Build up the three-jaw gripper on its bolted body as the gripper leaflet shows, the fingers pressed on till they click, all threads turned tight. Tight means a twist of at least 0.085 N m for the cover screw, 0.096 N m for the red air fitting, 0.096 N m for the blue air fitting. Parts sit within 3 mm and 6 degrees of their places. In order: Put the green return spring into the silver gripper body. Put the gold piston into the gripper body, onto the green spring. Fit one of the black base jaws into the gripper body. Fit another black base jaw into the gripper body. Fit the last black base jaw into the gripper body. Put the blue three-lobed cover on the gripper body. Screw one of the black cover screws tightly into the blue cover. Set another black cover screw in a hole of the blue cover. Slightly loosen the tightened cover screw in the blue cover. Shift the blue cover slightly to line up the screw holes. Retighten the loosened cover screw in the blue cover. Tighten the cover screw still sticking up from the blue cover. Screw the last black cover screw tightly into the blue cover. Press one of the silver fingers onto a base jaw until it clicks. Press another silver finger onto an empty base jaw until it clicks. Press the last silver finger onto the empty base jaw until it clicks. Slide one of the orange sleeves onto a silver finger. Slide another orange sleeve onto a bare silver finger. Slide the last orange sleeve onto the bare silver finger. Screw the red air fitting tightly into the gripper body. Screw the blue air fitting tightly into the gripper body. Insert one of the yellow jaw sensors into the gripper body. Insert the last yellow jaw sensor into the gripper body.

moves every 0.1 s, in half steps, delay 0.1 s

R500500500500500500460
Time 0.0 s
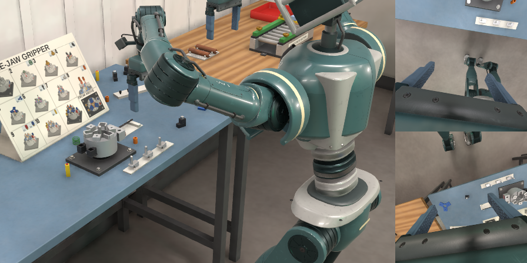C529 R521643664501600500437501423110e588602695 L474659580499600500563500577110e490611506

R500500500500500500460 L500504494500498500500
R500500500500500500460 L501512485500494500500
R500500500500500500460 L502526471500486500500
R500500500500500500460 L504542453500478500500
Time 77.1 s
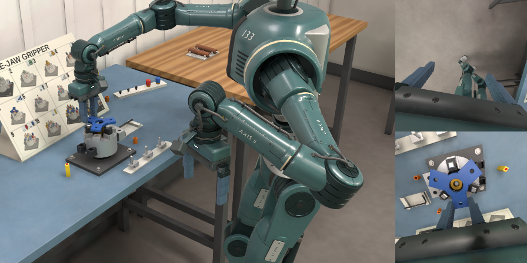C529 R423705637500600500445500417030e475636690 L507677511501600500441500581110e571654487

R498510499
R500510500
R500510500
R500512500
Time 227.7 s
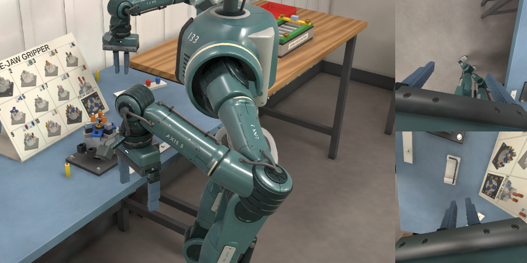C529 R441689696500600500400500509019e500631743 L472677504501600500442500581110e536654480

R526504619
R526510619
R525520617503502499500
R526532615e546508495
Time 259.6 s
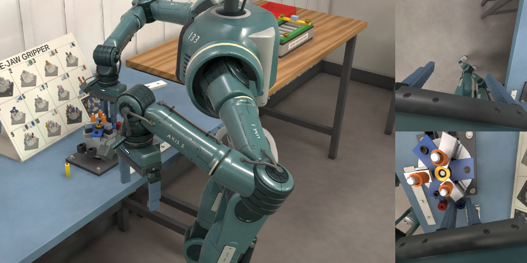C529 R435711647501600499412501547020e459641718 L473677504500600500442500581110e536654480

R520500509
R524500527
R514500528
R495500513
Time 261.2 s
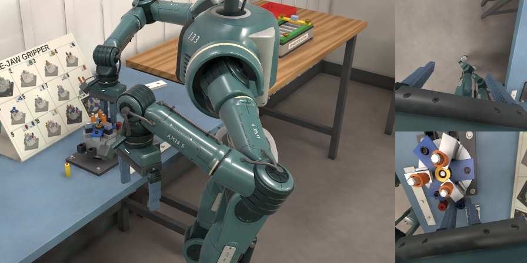C529 R435711646501600499412501547020e458641717 L472677504501600500442500581110e536654480

R520498509e509492511
R524500527e521494524
R514500528e520498522
R495500515
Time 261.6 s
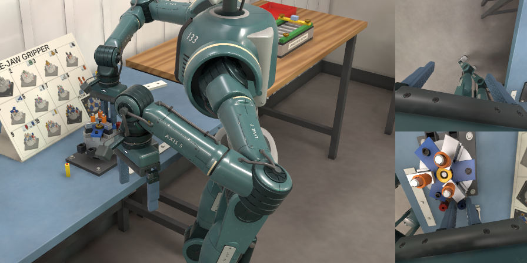C529 R437711649499600500412499547020e461640720 L472677504501600500442500581110e536654480

R482500490
R478500473
R488500473
R505500485
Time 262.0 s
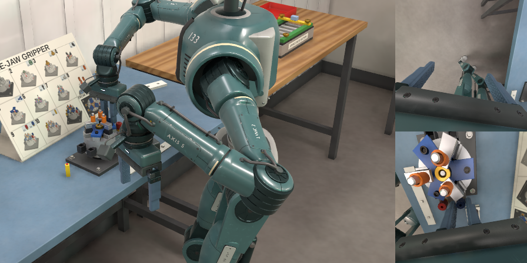C529 R435711647501600499412501547020e458640718 L473677504500600500442500581110e536654480

R520500509
R525500526
R512500525
R495500515
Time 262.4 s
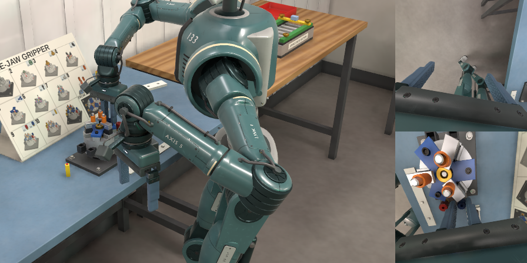C529 R437711648499600500412499547021e460640719 L472677504501600500442500581110e536654480

R482500492
R478500473
R488500473
R505500485
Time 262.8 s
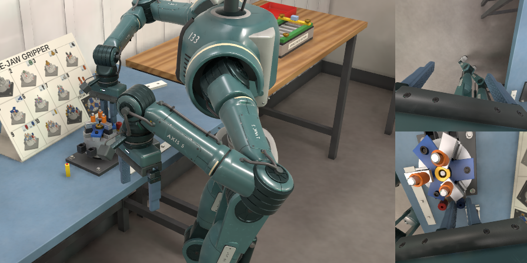C529 R435711647501600500412501547020e458641718 L473677504500600500442500581110e536654480

R520500509
R525500526
R514500528
R496502518
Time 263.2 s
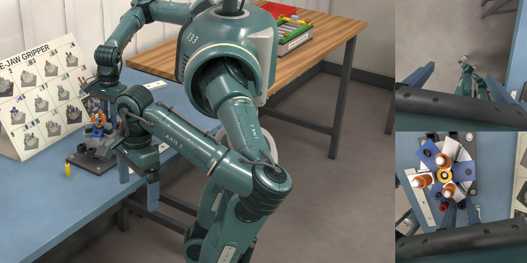C529 R437711649499600499412500547020e461641720 L472677504501600500442500581110e536654480

R483502494
R479500476
R487500483
R501500498
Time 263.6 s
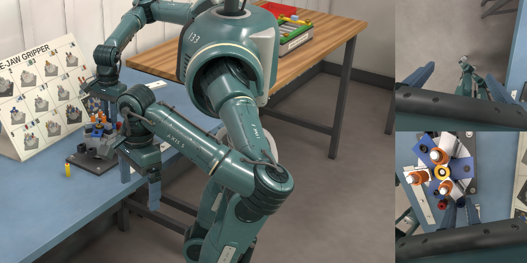C529 R436711648501600500412501547020e459641718 L473677504500600500442500581110e536654480

R506500506
hold
hold
hold
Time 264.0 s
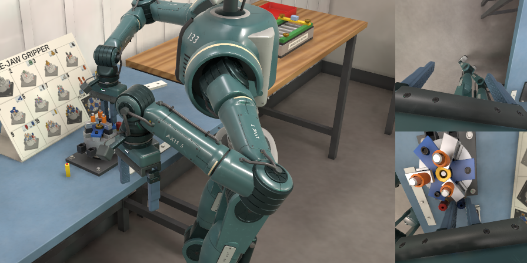C529 R436711648500600499412500547019e459641719 L472677504501600500442500581110e536654480

R500500500500500500490
R500500500500506500500
R500500500500536500500e497494497
R500500500500566500500
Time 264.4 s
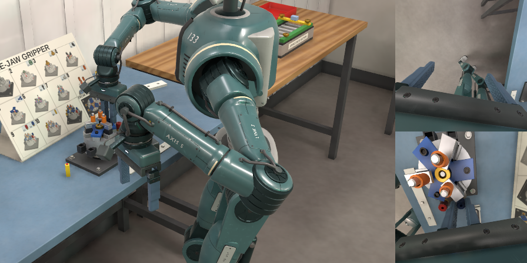C529 R436711648500600500418500557018e459641718 L472677504501600500442500581110e536654480

R500500500500580500500
R500498500500578500500
R500498500500550500500
R501500498500518500500
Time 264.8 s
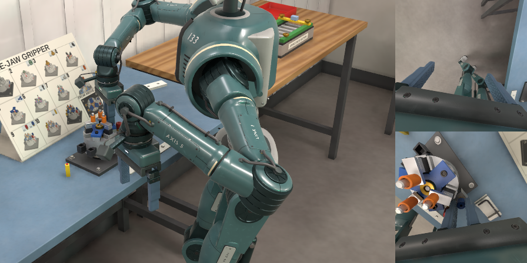C529 R436711648500600500454500589017e459642719 L472677504501600500442500581110e536654480

hold
hold
R501500498500500500510
R501500498500500500506
hold
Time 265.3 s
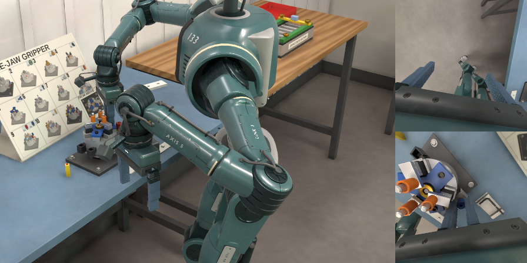C529 R436711648500600500456500590023e459642718 L472677504501600500442500581110e536654480

hold
R499494502
R499482502
R504470512
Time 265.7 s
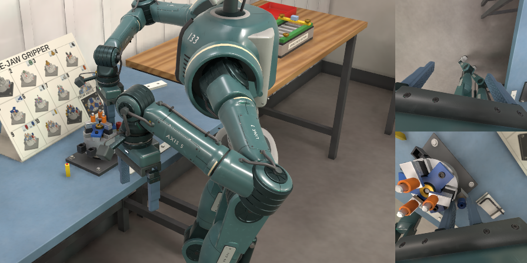C529 R436710648500600500456500590023e459641719 L472677504501600500442500581110e536654480

R515462531
R526460560
R538464587
R541470607501498498500
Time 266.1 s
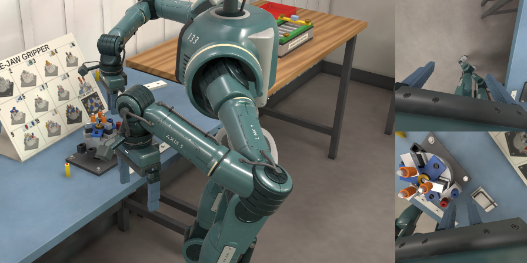C529 R439703654500600500456500590023e465638725 L472677504501600500442500581110e536654480

R540474617501494498500
R525480623503486497500
R503490626505474493500
R480500624508462490500
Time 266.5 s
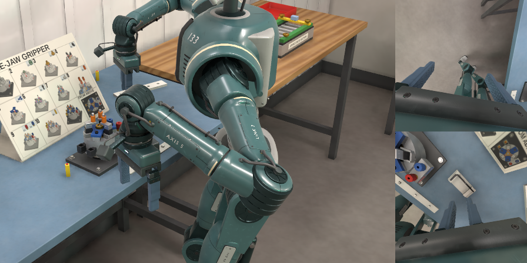C529 R447697683501600501449500586023e495634742 L472677504501600500442500581110e536654480

R461508624511454487500
R449512622513448488500e499496502
R444512618514444490500e488494498
R442512618515444493500e480498495
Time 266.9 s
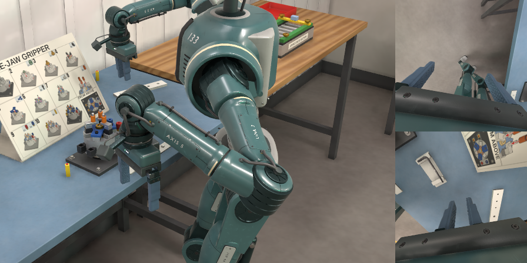C529 R438699710508599509422500563023e498634742 L472677504501600500442500581110e536654480

R440512619515444493500e479500495
R439512621517444495500
R437514620516444497500
R438514618518444498500
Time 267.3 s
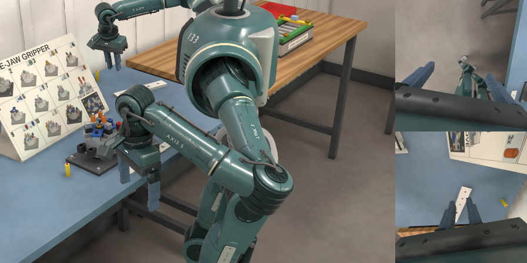C529 R425701736506597523403500526023e494634741 L472677504501600500442500581110e536654480

R436512618519444500500
R436512618518444502500
R435514613518446502500
R444522595516454503500
